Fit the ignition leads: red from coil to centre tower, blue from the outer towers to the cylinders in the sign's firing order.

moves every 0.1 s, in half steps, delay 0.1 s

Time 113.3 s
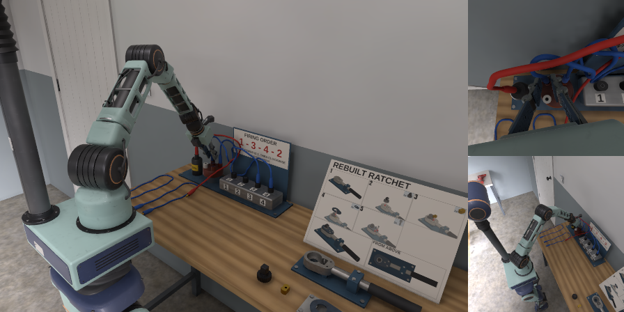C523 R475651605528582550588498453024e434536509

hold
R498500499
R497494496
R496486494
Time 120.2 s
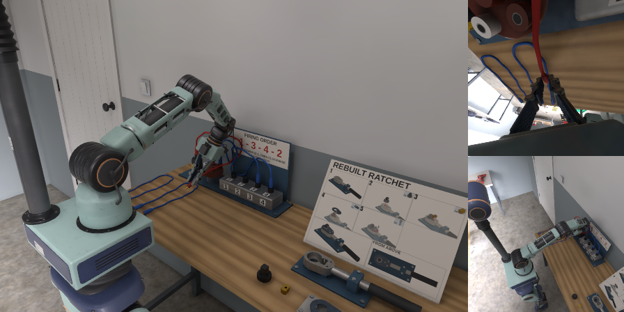C523 R458663569454588488575532442014e469559506

R508454511520504472500
R511460514525504465500
R516462518529504463500
R519458526529506461500
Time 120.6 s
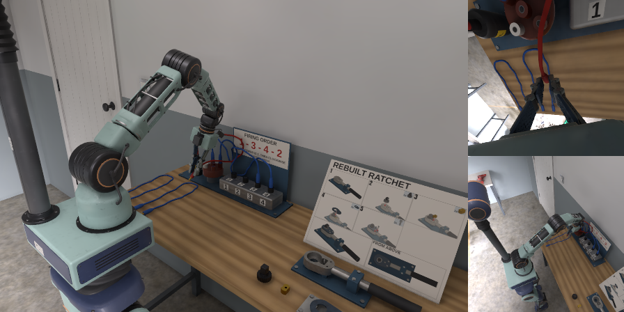C523 R460653572475597505580523444014e462540499

R520456532529506463500
R524452538529506463500
R526450543529506463500
R530450549530506463500
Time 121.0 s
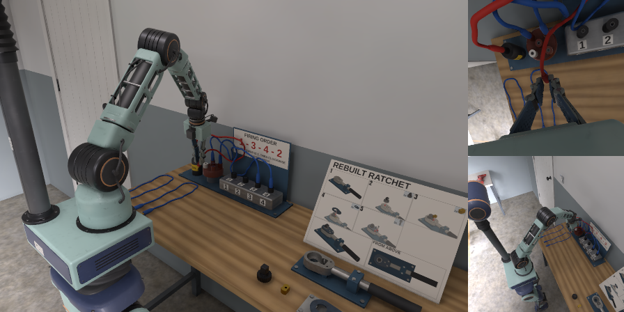C523 R465643579503596527582513445014e448525493

R531452552532506464500
R530462549531506466500
R526476548530506470500
R523500540524506476500
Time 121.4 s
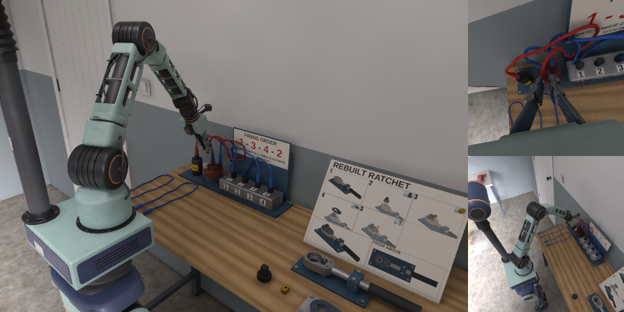C523 R472634590528583548582505443014e431519493

R519520531520504481500
R515532520513502486500
R508538511505502494500
R506534505
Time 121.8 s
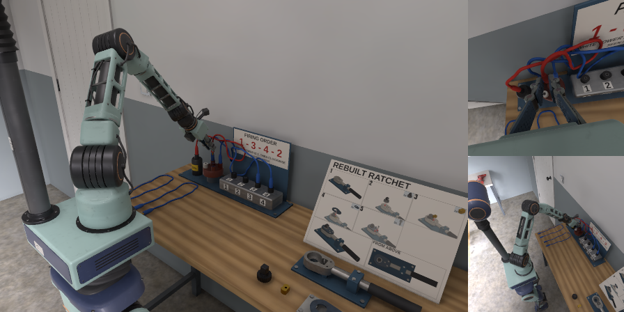C523 R475638596538573557581503442014e414526503

R505522503
R503512499
hold
hold
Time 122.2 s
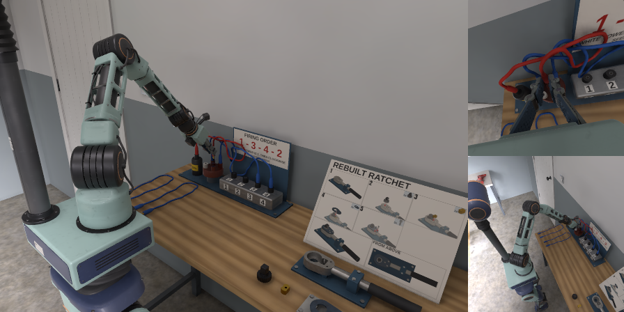C523 R475642597539572557581503442014e412530506

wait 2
R501506498501500498500
R501512498499500497500
R498518499499500497500
R496520498499500497500
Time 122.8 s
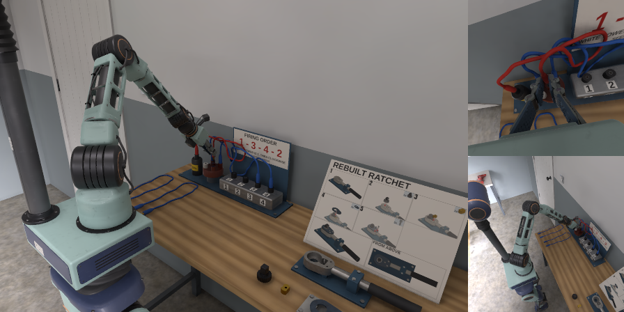C523 R475644597540572557581502442014e411531507

R499520497
R501518498
R500514500
R500514500
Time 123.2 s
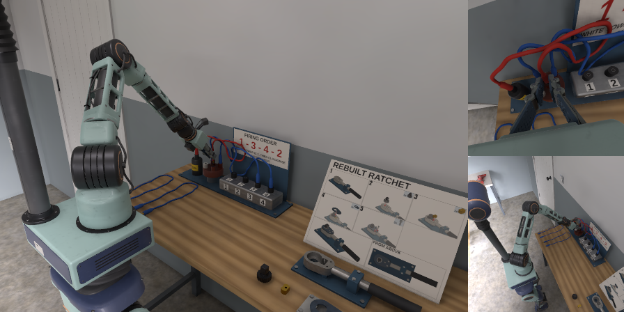C523 R475648597540572557581500442014e408535510

R500518500
R500520500
hold
hold
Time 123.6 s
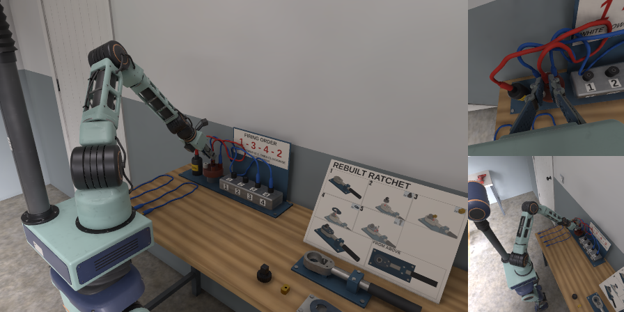C523 R475648597541571558581501441014e407536510

R500512500
R500504500
R500496500
R500490500
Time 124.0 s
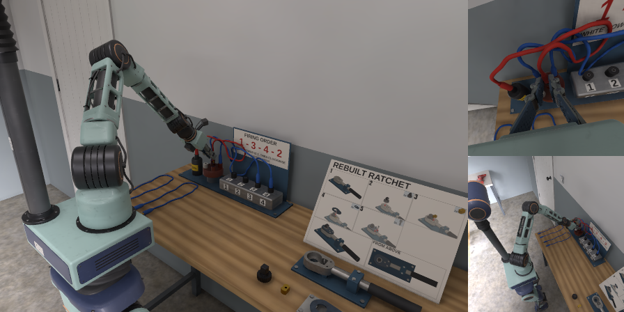C523 R475648597541572557581500441014e407535510

R501490498502500501500
R498496499
R498504499
R500508500
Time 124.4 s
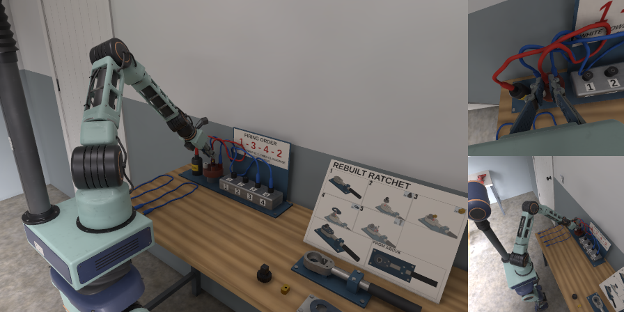C523 R475646596540572557581501442014e408534509

R500512500
R500514500
R502512501
R502512501
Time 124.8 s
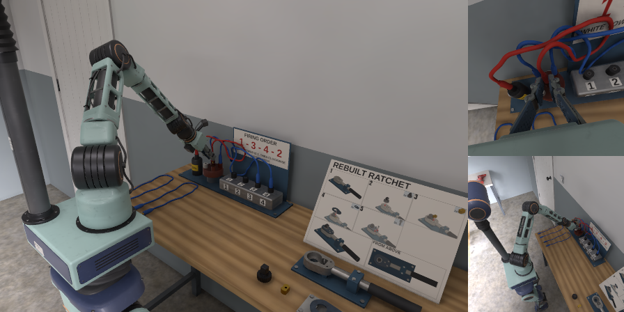C523 R474649596540571557581501442014e407535510

hold
hold
R500514500
R500518500
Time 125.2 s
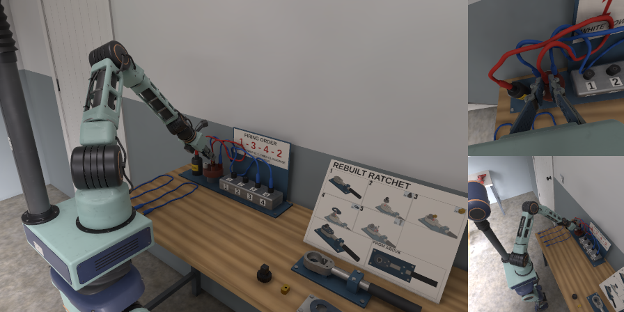C523 R474649596540571558581501442014e407536510

R500524500e495516511
R500526500e495518511
R498534499e499520513
R498540499e502520514
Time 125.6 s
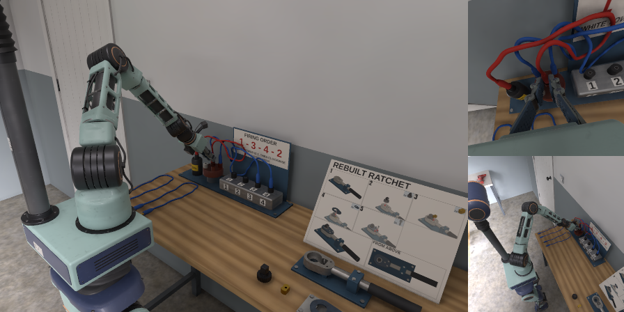C523 R474650596541570559581501442014e405538512

R499546497e507520514
R499546497e509518513
Re517512510
R497544496
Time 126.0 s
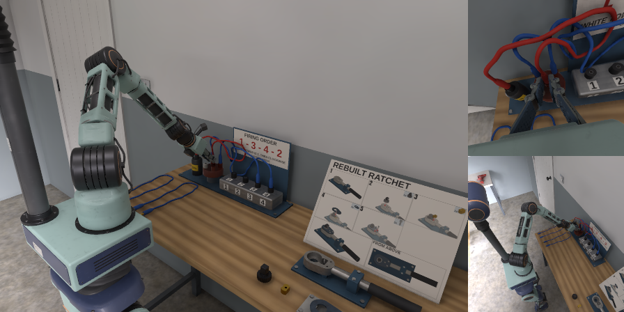C523 R474651596542568560581502442014e403541513

hold
hold
R498538499
R498530499
R498518499
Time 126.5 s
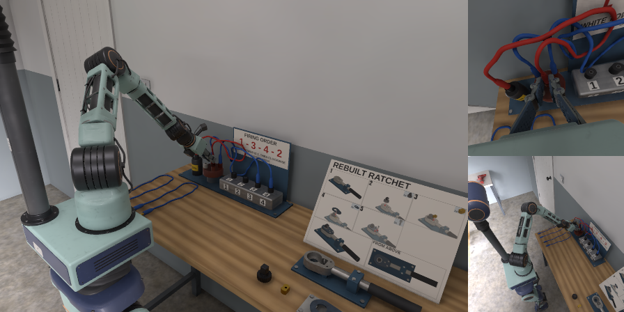C523 R474652596542568560581502441014e402541513

R498506499
R500498500
R500494500
R500492500
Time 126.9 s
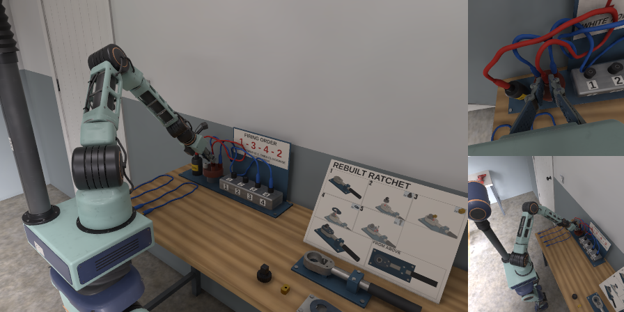C523 R475651596541571557581501441014e406538511

hold
hold
R498496499502500501510
R498500499
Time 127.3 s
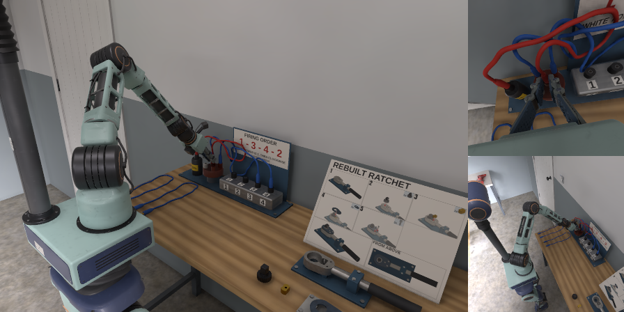C523 R475651596540572557581501442014e407537511

hold
hold
R497498496
R494490493
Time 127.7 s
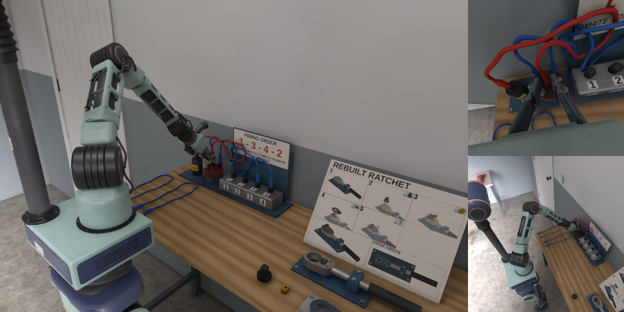C523 R474651596540572557581502442024e407537511

R491478487
R486468482
R486462478
R486456478501500498503
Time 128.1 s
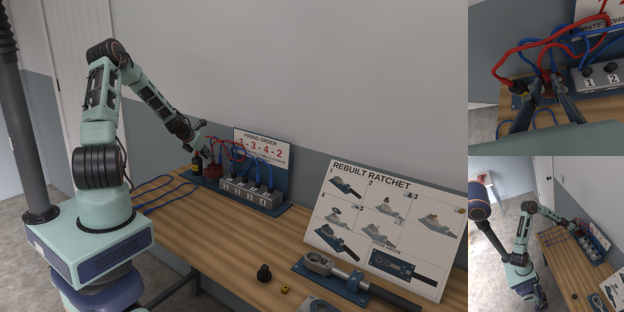C523 R472647594540572557581502442024e405533508

R486444482
R487434485500500500504
R492428485
R493430488
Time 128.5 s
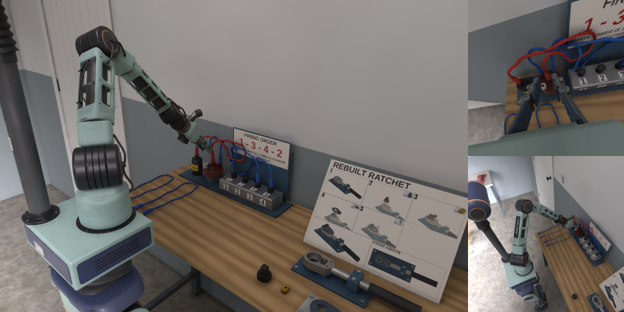C523 R469634589540571558581501442029e404524498

R493446492
R495464496
R499484497
R500496500
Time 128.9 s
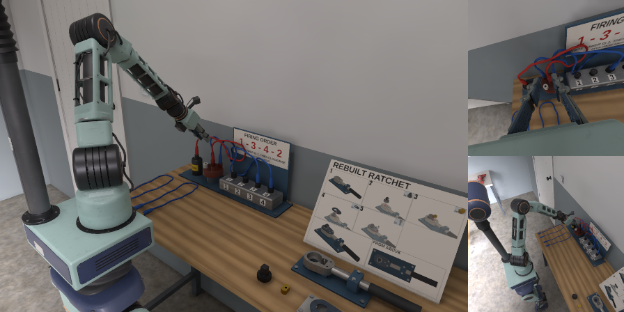C523 R468622587540571557581501442029e405516489

hold
hold
R499504497496500505500
R496508494489500508500
R494512489482500514500
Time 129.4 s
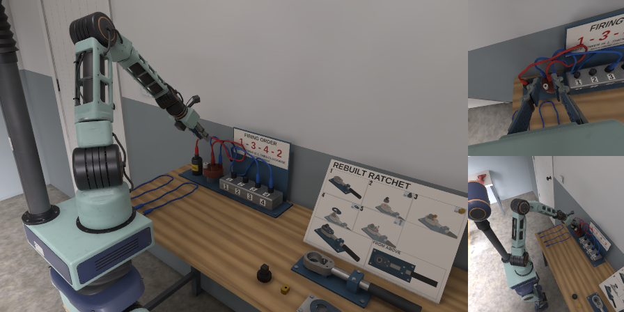C523 R468622587539573556581502442029e407515488

R486514482477500520500
R481514474470500526500
R475518468466500530500
R470522464465500532500
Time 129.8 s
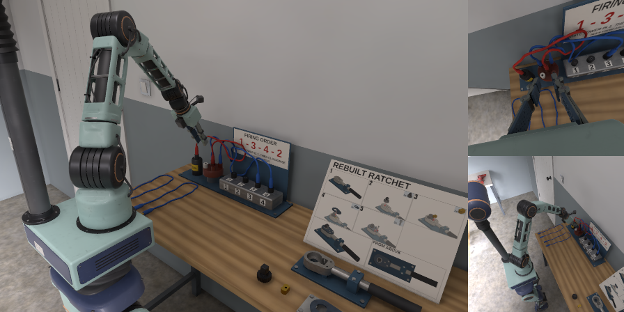C523 R465625583528586542580503441029e423513486

R466524460463500531503
R461522455463502531500e544524523
R456522453462502533505
R454524447461502530500
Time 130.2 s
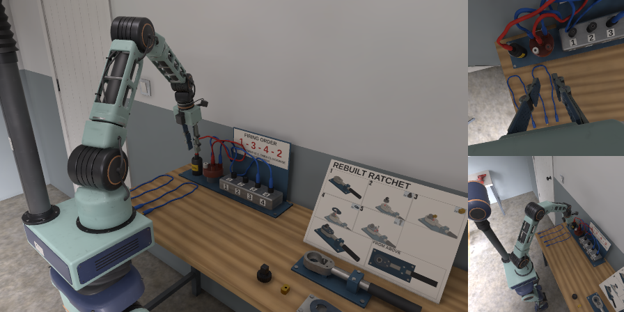C523 R457630574506598517579505439032e434517489

R449524443461500530504
R446524441461500530500
R442524440461502530504
R439526436462502529500
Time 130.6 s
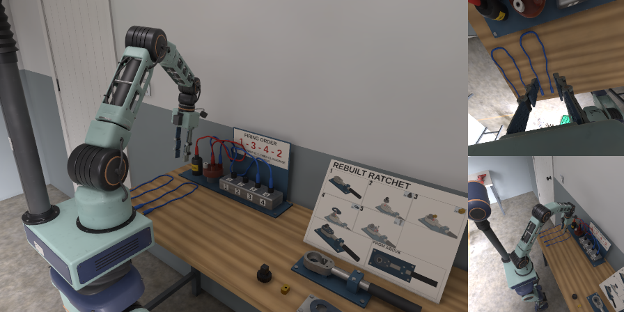C523 R446635562483598488577506437038e440524496

R436528434460500528504
R434532434460500528500
R439536438463502527500
R449544445464502525500
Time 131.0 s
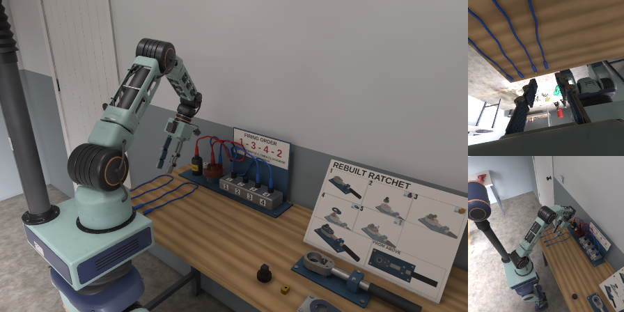C523 R432641548463584461576504435047e444533503

R459550456470500521503
R470556470478500514500
R480552482487500509500
R490540489
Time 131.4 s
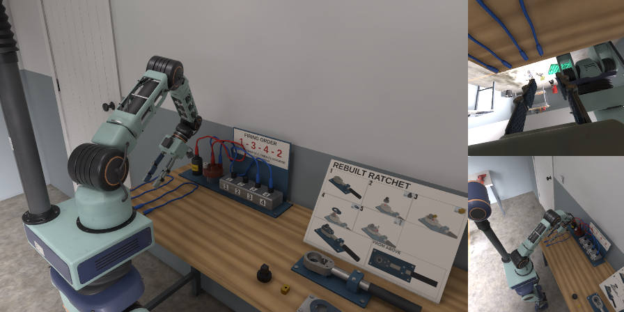C523 R423651538451567444575500434050e447547512

R497524496
R501510498
R500504500
hold
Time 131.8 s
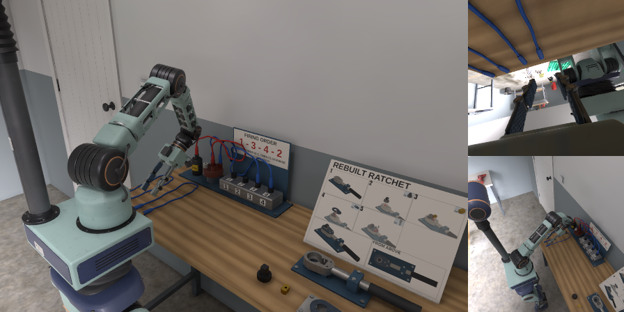C523 R421658536449564442575500434050e448552514

hold
R498508499500500500497
R497520496500500500490
R495536496
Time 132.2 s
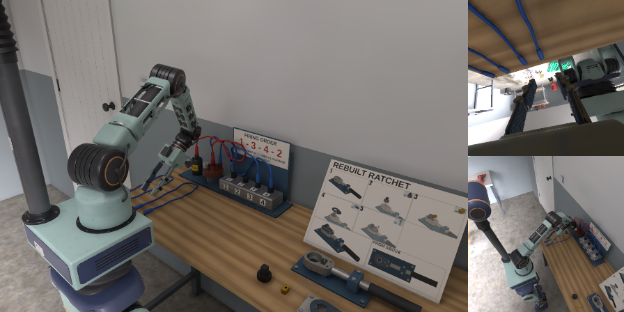C523 R421659536450565443575500434050e448552515

R494550495500500500491
R494554495
R495548496
R496540498
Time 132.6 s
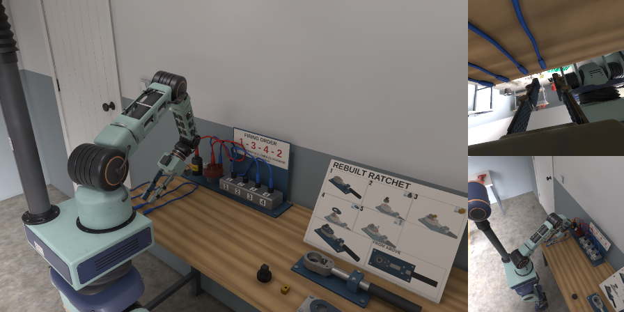C523 R420668535450564442575500434034e448558517

R498532499
R500524500
R500518500
R500510500
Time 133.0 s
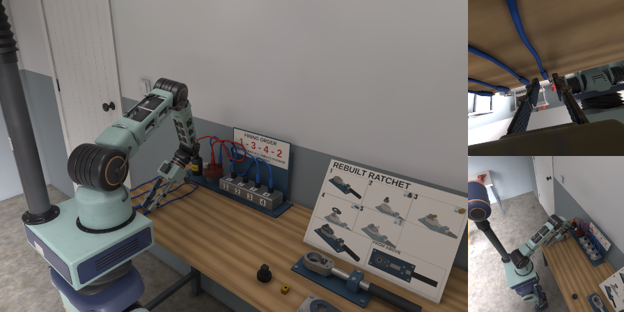C523 R420676535450564442575500434034e449564519

R500504500
hold
R500500500500500500466
hold
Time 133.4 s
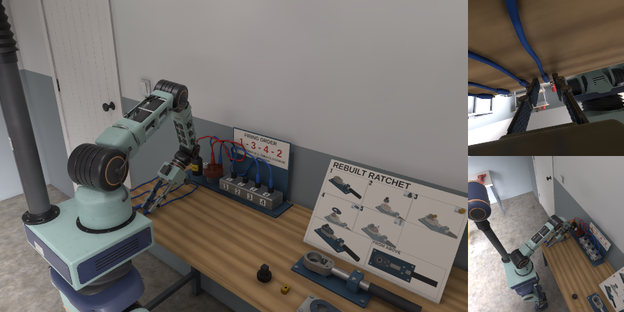C523 R420677535450565443575500434034e449565520

hold
hold
hold
hold
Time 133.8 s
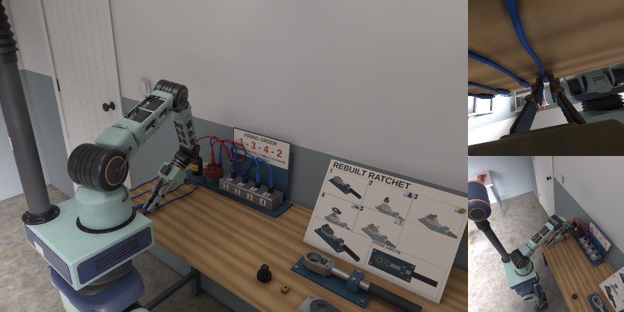C523 R420677535450565443575500434015e449565520

hold
hold
R500494500
R500484500
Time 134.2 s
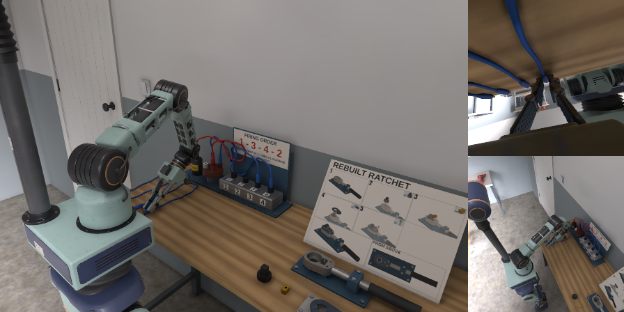C523 R420677535450565443575500434014e449565520

R502468501
R504454502501500498500
R513440506507498494500
R524430509511498490500
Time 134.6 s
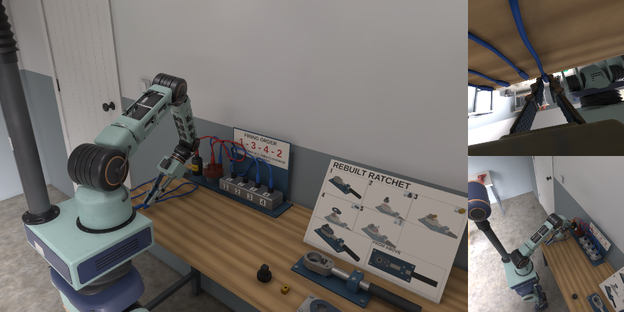C523 R420669535450566443575500434014e448559518

R543430516519500483500
R559438521526500477500
R571444527531498472500
R579448530534498470500
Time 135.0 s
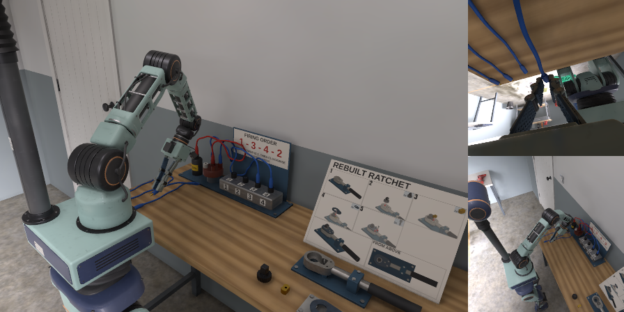C523 R431654539461581456576501435014e446541509

R586450534535498468500
R590452534535498468500
R594454535537498469500
R598456537538498467500
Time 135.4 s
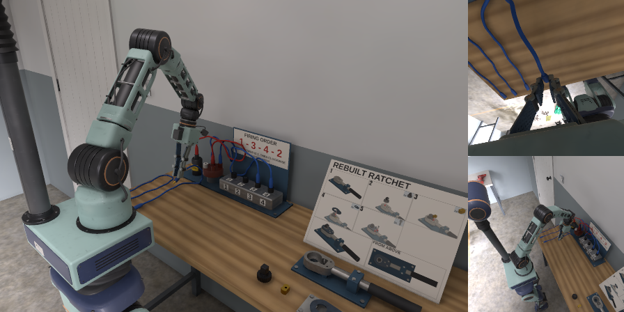C523 R450643546483596480576500436014e442524496

R599460538535500468500
R604464538535500468500
R606468539537498469500
R606472539537498469500
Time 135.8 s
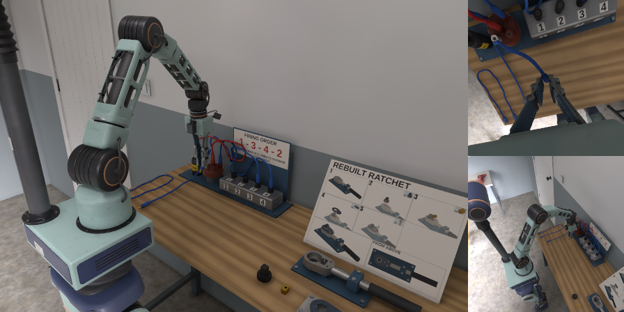C523 R472635554507600507577499436014e439516485

R606480539536498470500
R605490540536498470500
R601506539536500470500
R589522535534500474500
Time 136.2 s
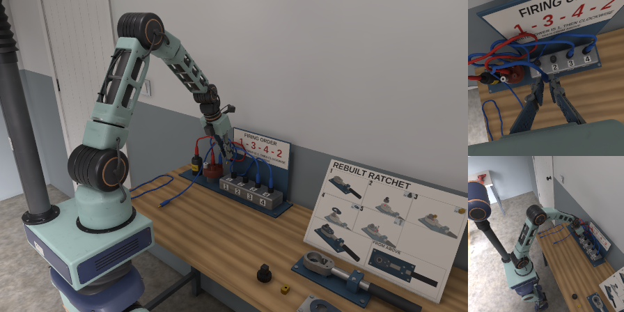C523 R496631563528590533578499437014e440514481

R572540530527498480500
R552554522520498485500
R530556516513500491500
R511548510
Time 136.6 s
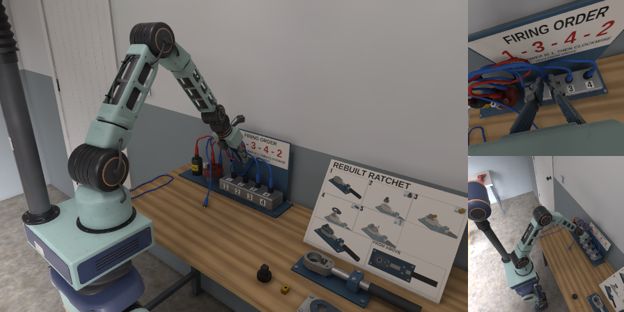C523 R510640569540578549578499438014e445520488

R505536504
R501522503
R500510500500500500500
hold
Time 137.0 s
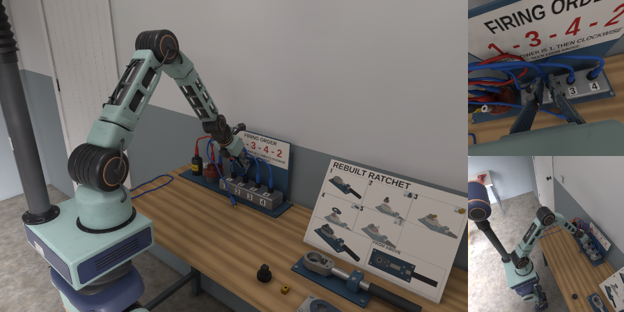C523 R511646570540577549578499437014e446525494

R500502500
hold
hold
hold
R499504497
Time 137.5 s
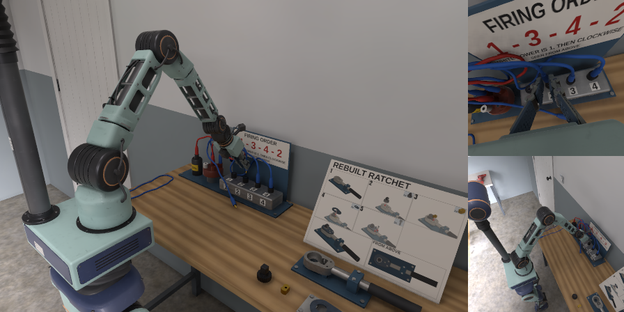C523 R511647570541577549578499437014e446525494

R500510496503500499500
R500518496
R498522495
R499518497
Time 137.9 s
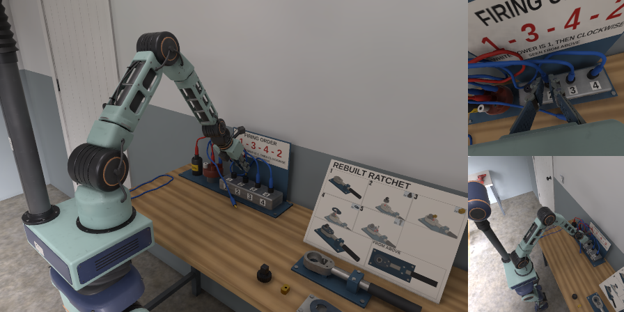C523 R511649569541576550578499437014e447526495

R499514497
R500514500
R500514500
R500518500
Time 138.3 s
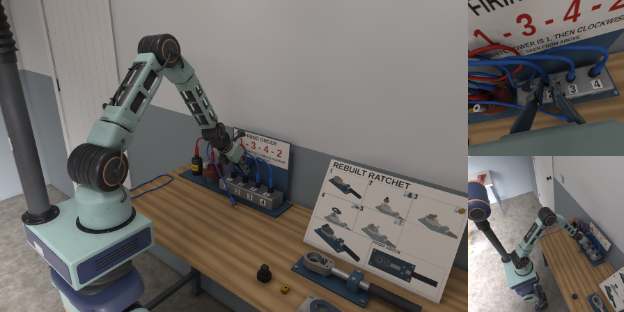C523 R511652569541575551578499437014e447528497

R500520500
R498520499
hold
hold
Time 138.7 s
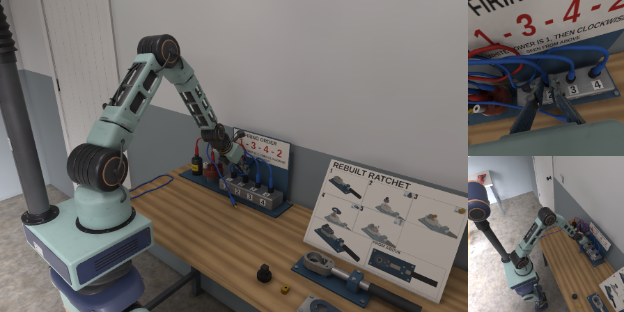C523 R511652569542575552578500437014e447528497

R500514500
R499508502
R498498504
R496498503
